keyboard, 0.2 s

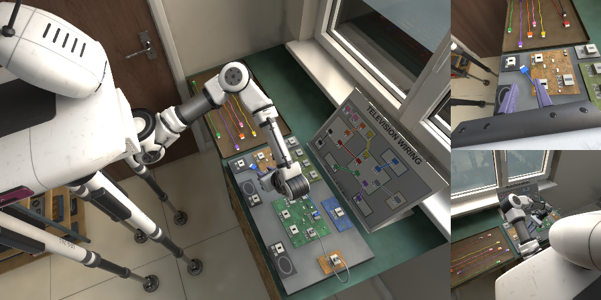R 47 900 478, -34 71 62, 87 0 48, 33. Base. Camera 1006, -9 83 54, 99 11 0

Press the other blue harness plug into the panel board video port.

> a7 f6 w7 q1
